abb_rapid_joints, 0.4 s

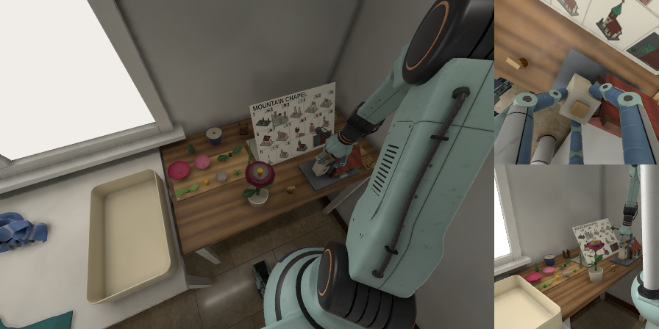R joints 38 28 118 24 28 27, 351 -252 128, 11 6 -99, 7 -100 -5, 41, tips 0 -23 145, 27 14 146, -27 15 146. Torso joints 286. Base. Camera 38 189 763, 52 -17 -84, -31 -95 0
MoveAbsJ [38.0,27.9,117.8,24.4,27.9,27.0], vmax, fine, tool0;
g_MoveTo 40.8;
Set_thumb [0.0,-23.4,144.9];
Set_index [26.9,14.5,145.7];
Set_middle [-27.4,14.9,145.7];
Set_torso [285.8];
Set_base [0.0,0.0,0.0];

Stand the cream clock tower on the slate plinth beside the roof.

MoveAbsJ [37.8,29.7,117.8,25.8,26.2,25.4], vmax, fine, tool0;
g_MoveTo 25.4;
Set_thumb [0.0,-20.2,143.5];
Set_index [3.9,11.5,136.7];
Set_middle [-5.4,11.9,137.7];
Set_base [-0.2,0.0,0.0];
